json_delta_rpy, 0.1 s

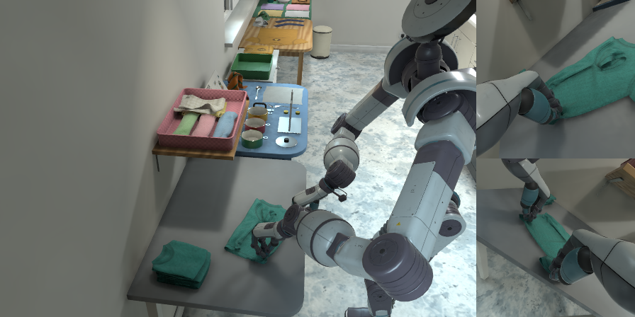R 397 61 787, 4 3 -100, 100 8 4, 0, tips 20 47 154, 30 63 155, 5 61 155. L 529 233 777, 4 0 -100, -96 29 -3, 0, tips 20 -53 153, 31 -62 155, 6 -59 153. Base. Camera 456 1285 1892, 13 -82 -56, -99 -15 -1

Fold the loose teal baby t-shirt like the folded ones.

{"right": {"position": {"x": 3.9, "y": -0.7, "z": 5.0}, "rotation": {"roll": 0.0, "pitch": 0.5, "yaw": 0.0}}, "left": {"position": {"x": 0.9, "y": -0.9, "z": 2.0}, "rotation": {"roll": 0.0, "pitch": 0.5, "yaw": 0.0}}}
